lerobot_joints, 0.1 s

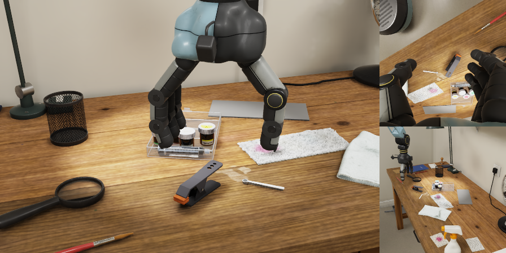R joints -41 37 1 107 -1 35 -17, 542 431 166, 1 1 -100, 51 86 1, 113, tips 0 -70 176, 30 67 178, 0 67 178, -30 67 178. Torso joints 541. Camera 28 599 419, 88 -22 -42, -25 -97 -2
{"j1.pos": -41.1, "j2.pos": 37.4, "j3.pos": 0.9, "j4.pos": 106.7, "j5.pos": -1.3, "j6.pos": 35.2, "j7.pos": -16.5, "grip.pos": 74, "thumb_x.pos": 0.0, "thumb_y.pos": -70.1, "thumb_z.pos": 176.4, "index_x.pos": 30.3, "index_y.pos": 66.5, "index_z.pos": 178.0, "middle_x.pos": 0.0, "middle_y.pos": 66.5, "middle_z.pos": 178.0, "ring_x.pos": -30.3, "ring_y.pos": 66.5, "ring_z.pos": 178.0, "t1.pos": 541.2}

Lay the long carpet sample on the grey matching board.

{"j1.pos": -37.6, "j2.pos": 38.2, "j3.pos": -1.0, "j4.pos": 106.4, "j5.pos": 0.7, "j6.pos": 34.7, "j7.pos": -14.2, "grip.pos": 73, "thumb_x.pos": 0.0, "thumb_y.pos": -72.1, "thumb_z.pos": 175.4, "index_x.pos": 30.3, "index_y.pos": 64.5, "index_z.pos": 178.0, "middle_x.pos": 0.0, "middle_y.pos": 64.5, "middle_z.pos": 178.0, "ring_x.pos": -30.3, "ring_y.pos": 64.5, "ring_z.pos": 178.0, "t1.pos": 541.2}
